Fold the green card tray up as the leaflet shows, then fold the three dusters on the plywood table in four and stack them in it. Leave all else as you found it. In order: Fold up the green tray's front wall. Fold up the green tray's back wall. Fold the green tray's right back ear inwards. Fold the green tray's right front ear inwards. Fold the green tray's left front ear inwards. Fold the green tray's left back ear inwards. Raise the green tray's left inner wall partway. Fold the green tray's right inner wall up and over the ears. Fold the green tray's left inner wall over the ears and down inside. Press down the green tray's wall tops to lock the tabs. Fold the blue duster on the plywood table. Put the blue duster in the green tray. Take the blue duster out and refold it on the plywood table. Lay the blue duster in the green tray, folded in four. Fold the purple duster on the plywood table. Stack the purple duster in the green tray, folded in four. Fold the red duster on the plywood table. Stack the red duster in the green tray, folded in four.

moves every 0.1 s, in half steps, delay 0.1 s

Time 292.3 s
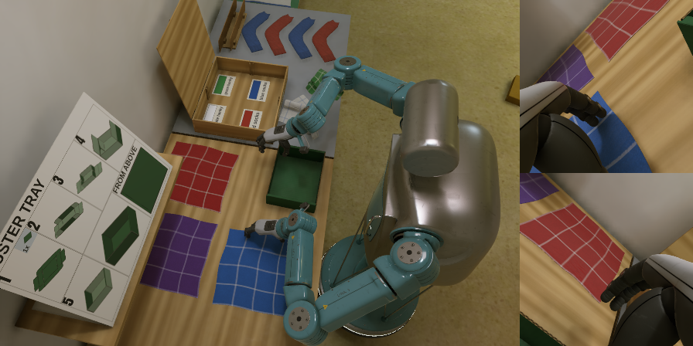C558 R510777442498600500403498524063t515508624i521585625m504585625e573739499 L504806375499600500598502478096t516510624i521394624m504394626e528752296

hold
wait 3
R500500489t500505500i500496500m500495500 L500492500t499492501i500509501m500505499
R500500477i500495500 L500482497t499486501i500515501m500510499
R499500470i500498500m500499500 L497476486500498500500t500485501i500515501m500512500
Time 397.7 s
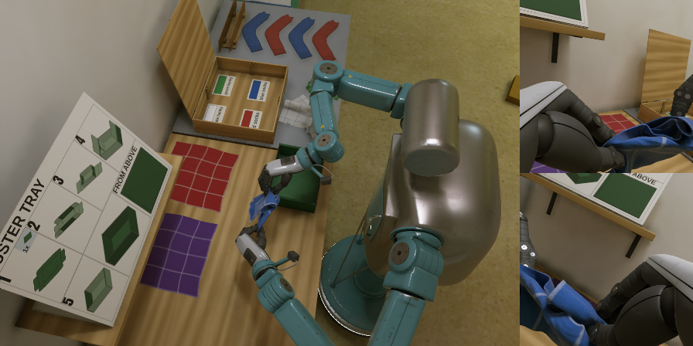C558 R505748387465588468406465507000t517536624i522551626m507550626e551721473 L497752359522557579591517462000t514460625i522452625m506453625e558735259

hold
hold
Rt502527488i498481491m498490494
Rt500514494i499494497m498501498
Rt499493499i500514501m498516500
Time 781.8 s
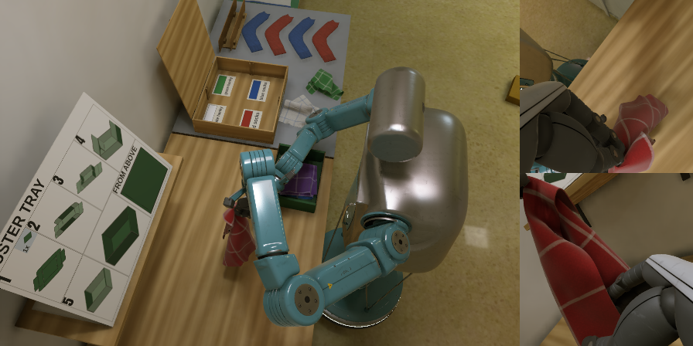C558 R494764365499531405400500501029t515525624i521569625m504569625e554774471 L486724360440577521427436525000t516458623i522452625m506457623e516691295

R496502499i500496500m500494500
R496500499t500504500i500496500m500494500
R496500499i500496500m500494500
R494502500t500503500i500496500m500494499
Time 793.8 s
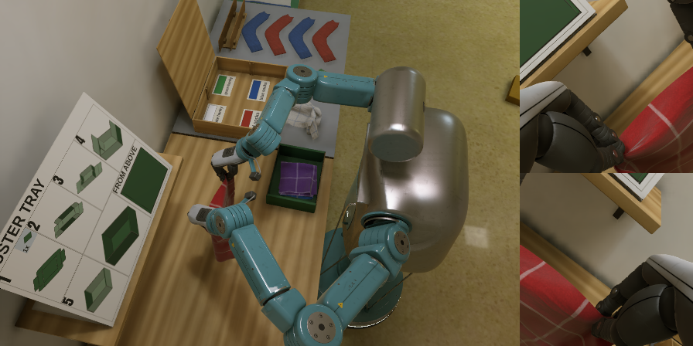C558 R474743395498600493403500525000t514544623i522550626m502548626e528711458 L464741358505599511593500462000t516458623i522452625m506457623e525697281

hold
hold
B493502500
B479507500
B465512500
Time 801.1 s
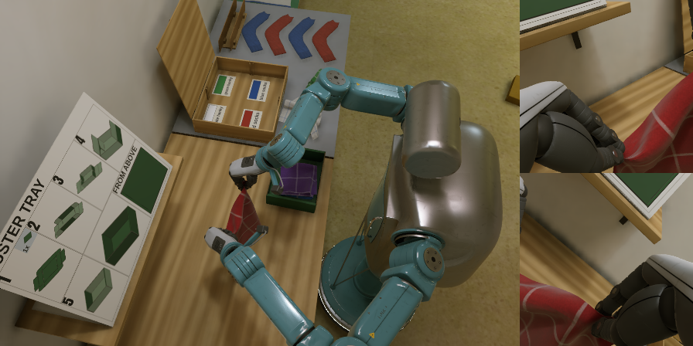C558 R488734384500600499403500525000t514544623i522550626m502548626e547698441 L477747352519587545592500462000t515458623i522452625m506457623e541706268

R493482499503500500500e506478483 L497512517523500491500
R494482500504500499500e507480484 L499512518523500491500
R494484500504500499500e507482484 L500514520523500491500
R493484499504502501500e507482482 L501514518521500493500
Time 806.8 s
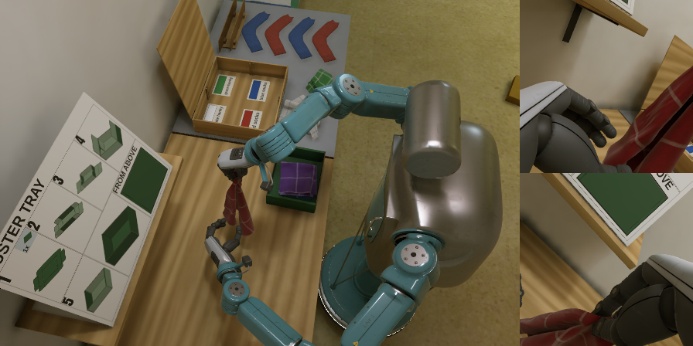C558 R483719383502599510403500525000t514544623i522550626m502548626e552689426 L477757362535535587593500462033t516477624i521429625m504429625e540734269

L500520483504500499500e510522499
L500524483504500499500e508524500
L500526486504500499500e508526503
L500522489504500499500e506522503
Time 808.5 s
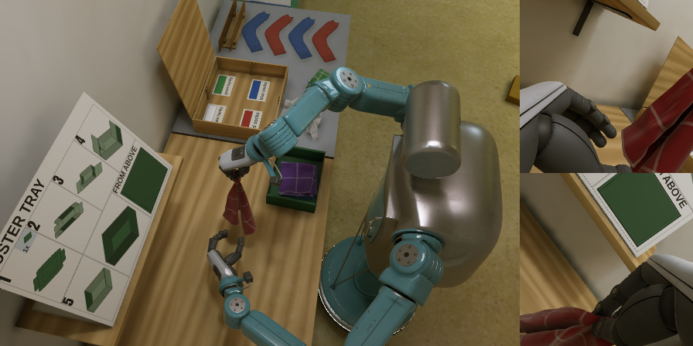C558 R483719383501599513400500507000t513544623i522550626m502548626e551689432 L479763357536531588593500462033t516477624i521429625m504429625e545742268

R503502503503472497500 L506500497e506506497
R504502501503472497500 L506502497e506506497
R504500501503472500500e501492524 L506500497e506502497
R504500504503472500500 L507500496
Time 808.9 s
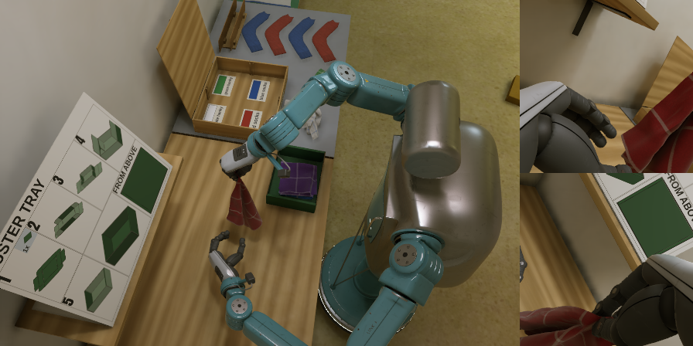C558 R484720384498599516401501484000t513545623i522550626m502548627e551689437 L480764356536531588593500462033t516477624i521429625m504429625e546743267

R506500503504472499500e504490521 L506498497
R504502501504472499500 L507500499
R503500503503472500500 L507500499
R504500504501474499500 L507500499
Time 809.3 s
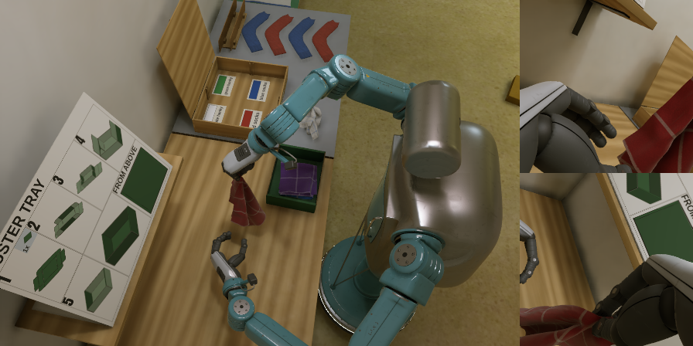C558 R485720384495598518407502464000t513545623i522550626m502549627e551688442 L482763355536531588592500462033t516477624i521429625m504429625e547743267

R506502503501474499500e499500516 L504500499
R504502501504472499500 L504500499
R504500501504472501500e503494514 L507500499
R503500503503472500500 L507498499
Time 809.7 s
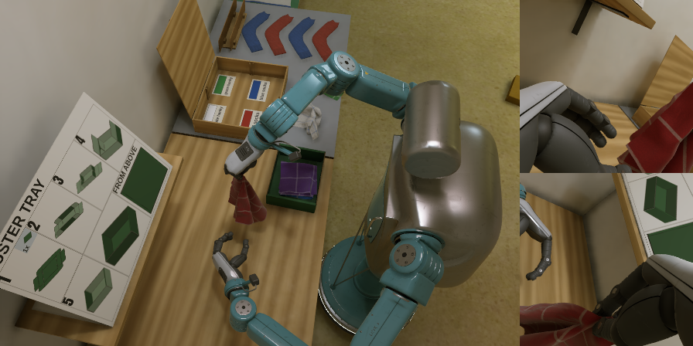C558 R486720385492598519416503446000t513545623i522550626m502549627e551688446 L483763355536531588593500462033t516477624i521429625m504429625e548743266

R504500504501472501500 L506498500e506506500
R506502503501472501500 L506500500e506510500
R506500503503472503500 L507500501
R503500503504472501500 L507498501
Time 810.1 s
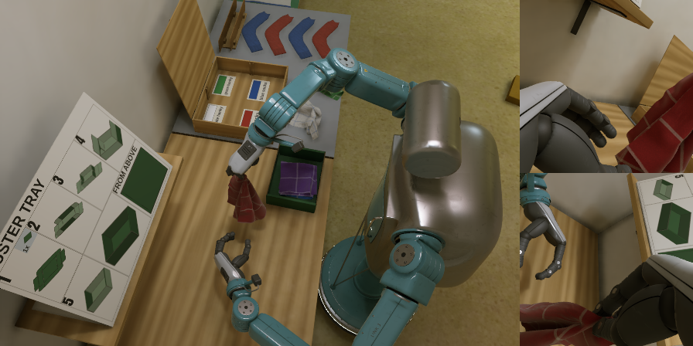C558 R487720386486597518429503430000t513545623i522550626m501549627e551689450 L484763355536531588592500462033t516477624i521429625m504429625e549744265

R504500501503472503500 L506496503
R506502503501472501500 L507498501
R506502503501472501500 L507498501
R503502503503472503500 L507496501
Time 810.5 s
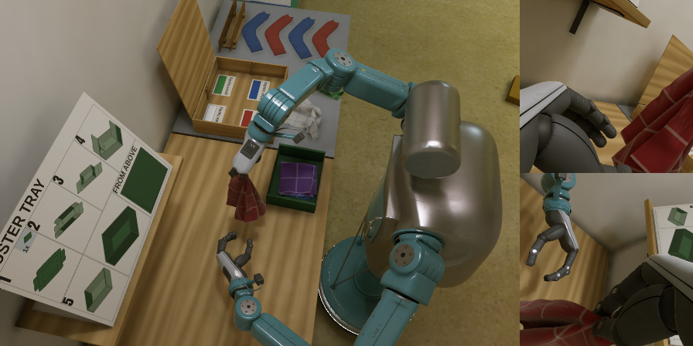C558 R487720386482597517443504418000t513545623i522550626m501549627e550692453 L485763355536531588593500462033t516477624i521429625m504429625e550743264

R504500501503472503500 L506496503
R506500503504472501500 L506498503
R504500504503472500500 L506498503
R503500503501472501500 L507496504
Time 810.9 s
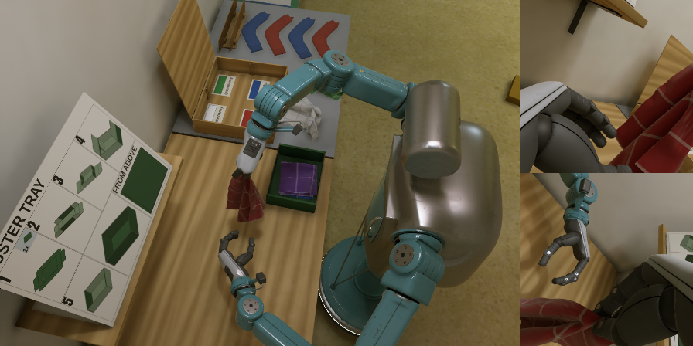C558 R488720386476596515463505407000t513546623i522550626m501550627e550695454 L487762356536531588593500462033t516477624i521429625m504429625e551743264

R504502501503472503500 L507496504
R504502501503474503500 L507496504
R504500501503474503500 L507498504
R504500501503474503500 L507498504
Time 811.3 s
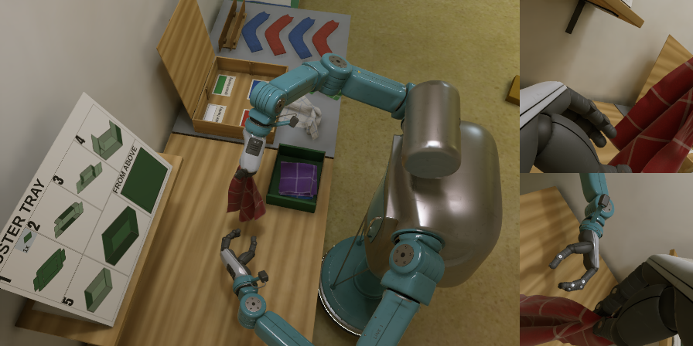C558 R489720387472595511482506402000t513546623i522550625m501550627e549697454 L488761357536531588592500462033t516477624i521429625m504429625e551742263

R503500503503482500500
R501500501
R500500500500500500500
hold
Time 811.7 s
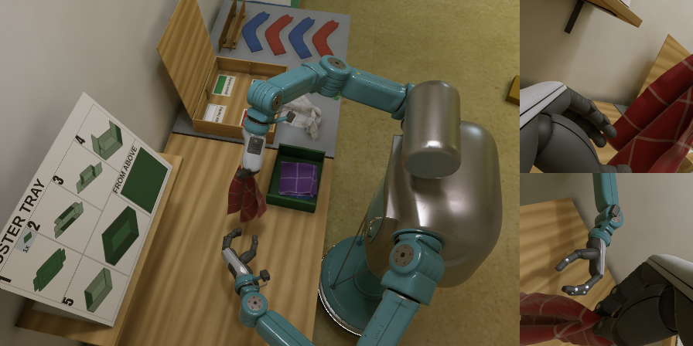C558 R489720387470595509492507401000t513546623i522550625m501550627e548698453 L489761357536531588592500462033t516477624i521429625m504429625e552742263

hold
hold
hold
hold
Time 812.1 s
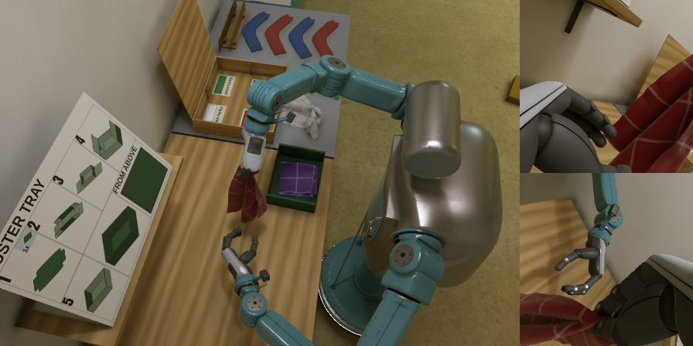C558 R489720387470595509492507401000t513546623i522550625m501550627e548698454 L489761357536531588592500462033t516477624i521429625m504429625e552742263

hold
hold
hold
hold
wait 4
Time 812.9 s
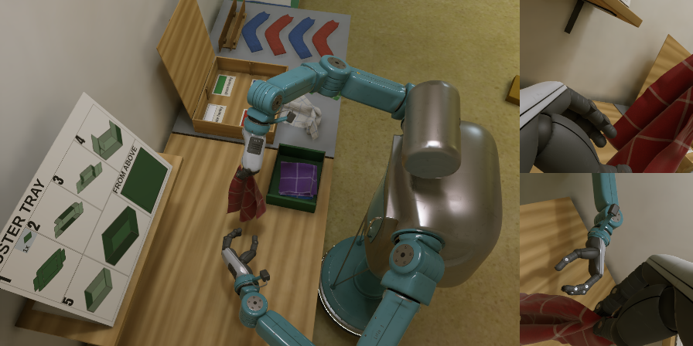C558 R489720387470595509492507401000t513546623i522550625m501550627e548698454 L489761357536531588592500462033t516477624i521429625m504429625e552742263

hold
hold
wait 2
L503498511500502500500t500499500i500501500
L506496520501506499500t500494499i500504499m500502499
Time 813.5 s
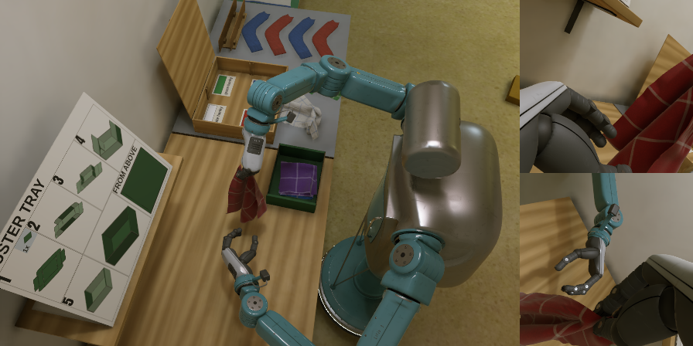C558 R489720387470595509492507401000t513546623i522550625m501550627e548698454 L489761357536531588592500462033t516477624i521429625m504429625e552742263

L507496524501506499500t500498500i500501500m500501500
L507498524501506499500t500493499i500504499m500503499
L509498525501506499500t501489498i500507499m500504500
L509498525503506500500t500501500i501500500m500499500
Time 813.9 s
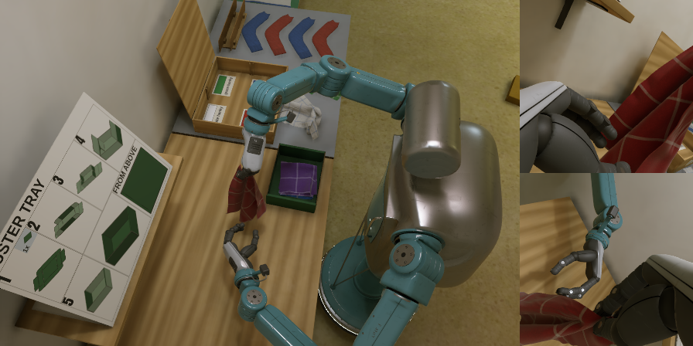C558 R489720387470595509492507401000t513546623i522550625m501550627e548698454 L491760362540530587591500458027t516473624i521432625m504431625e549743265

L510498524503506500500t499506501i500497501m500499501
L509500523501506499500t499508502
L509500523501506499500
L509502523
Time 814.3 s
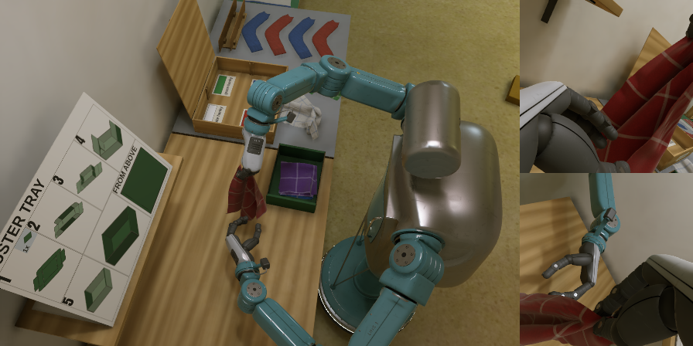C558 R489720387470595509492507401000t513546623i522550625m501550627e548698454 L493760367544528585589500454028t515474624i521432625m504431625e547745267

L510502521
L511502523
L511504523
L510506521500502500500
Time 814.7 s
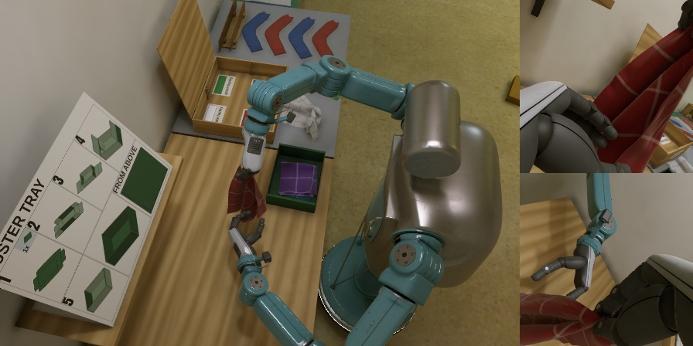C558 R489720387470595509492507401000t513546623i522550625m501550627e548698454 L495760372545528585588500453029t515475625i521431625m504431625e546746269

L510508521
L513508521
L513510521
L510510518
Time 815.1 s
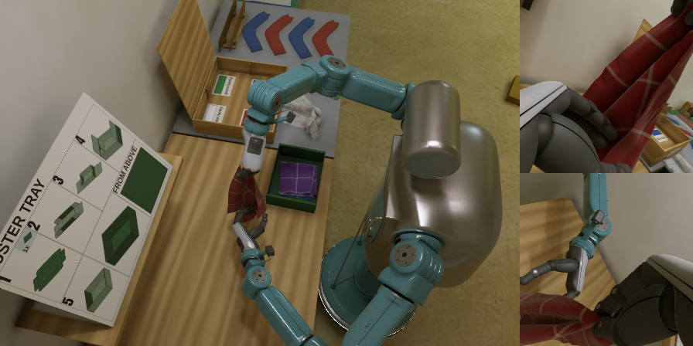C558 R489720387470595509492507401000t513546623i522550625m501550627e548698454 L497762376546528584588500452029t515475625i521431625m504431625e545748271

L507506513
hold
hold
hold
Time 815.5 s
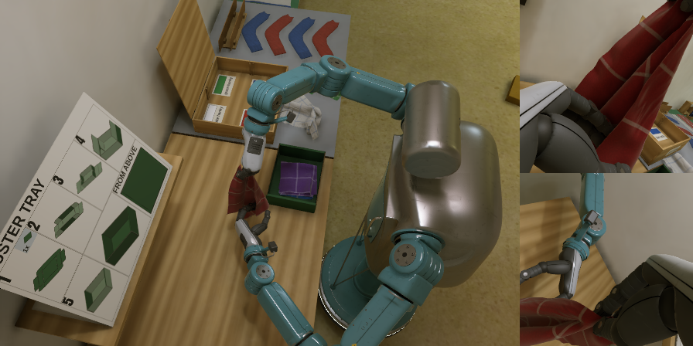C558 R489720387470595509492507401000t513546623i522550625m501550627e548698454 L499763379546528584588500452029t515475625i521431625m504431625e544748271

hold
hold
hold
hold
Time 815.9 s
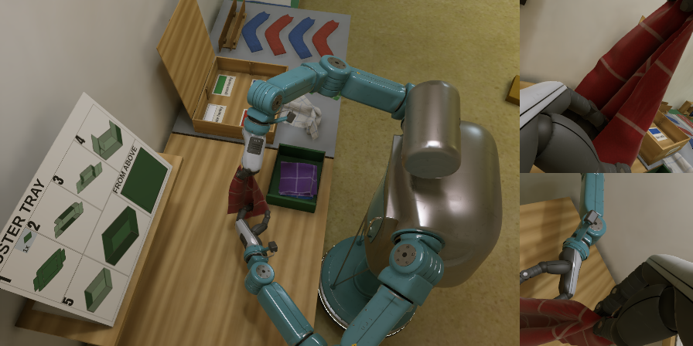C558 R489720387470595509492507401000t513546623i522550625m501550627e548698454 L499763379546528584588500452029t515475625i521431625m504431625e544748271

hold
hold
hold
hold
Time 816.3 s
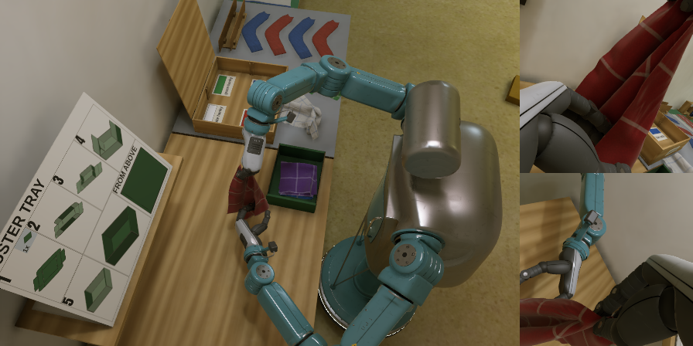C558 R489720387470595509492507401000t513546623i522550625m501550627e548698454 L499763379546528584588500452029t515475625i521431625m504431625e544748271

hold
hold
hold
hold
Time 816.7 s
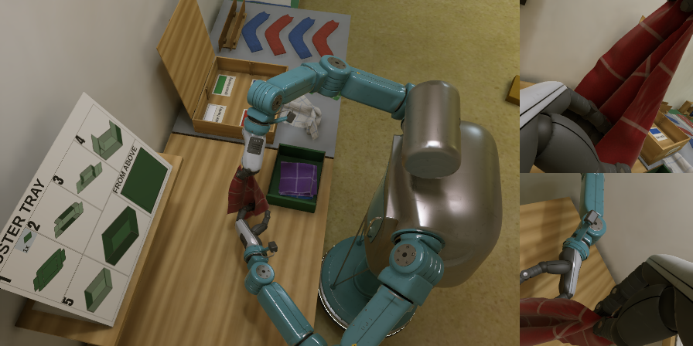C558 R489720387470595509492507401000t513546623i522550625m501550627e548698454 L499763379546528584588500452029t515475625i521431625m504431625e544748271

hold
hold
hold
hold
